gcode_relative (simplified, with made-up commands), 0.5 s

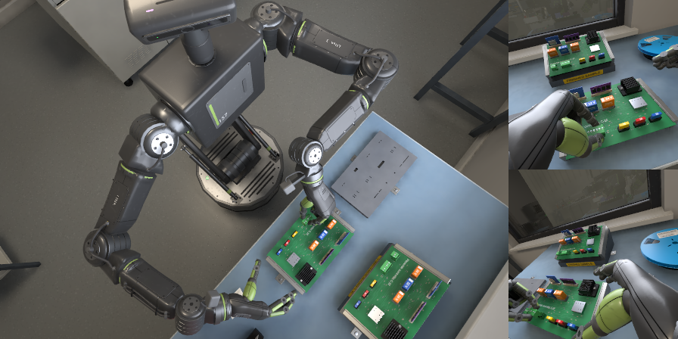R 498 -282 104, -2 85 -53, 100 3 1, 96, tips 15 -12 123, 21 106 124, 4 106 125, -13 107 122, -28 104 102. L 466 -99 67, 3 -45 -89, -100 -6 -1, 3, tips 15 -33 124, 16 -59 126, 7 -45 63, -10 -43 56, -22 -42 51. Base. Camera 433 -226 842, -23 17 -96, 74 67 -6

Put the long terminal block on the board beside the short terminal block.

T2 G91 G1 X0.2 Y1.1 Z-2.0 A0.0 B1.9 C1.0 S0.0
